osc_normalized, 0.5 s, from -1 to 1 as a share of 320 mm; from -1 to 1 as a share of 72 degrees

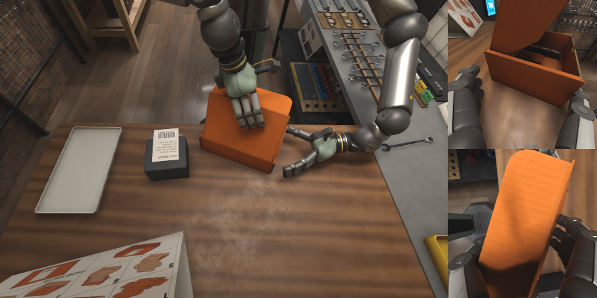R 503 -17 170, 3 38 -92, 100 -1 2, 95, tips 0 -55 144, 23 60 145, 0 57 145, -23 55 146. L 562 101 39, -1 -96 -28, -100 1 0, 126, tips 0 87 138, 23 -76 145, 0 -76 146, -23 -75 146. Base. Camera 904 -104 612, -52 2 -86, 0 100 2

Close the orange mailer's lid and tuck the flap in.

[0.026, 0.001, -0.030, -0.001, 0.005, 0.000, -0.29, 0.000, -0.001, 0.003, 0.000, -0.020, 0.001, 0.000, -0.011, 0.000, 0.000, 0.000, 0.000, 0.001, 0.001, 0.000, 0.000, 0.000, 0.003, -1.00, 0.000, -0.032, 0.015, 0.000, 0.000, 0.000, 0.000, 0.000, 0.000, 0.000, 0.000, 0.000, 0.000, 0.000, 0.000]
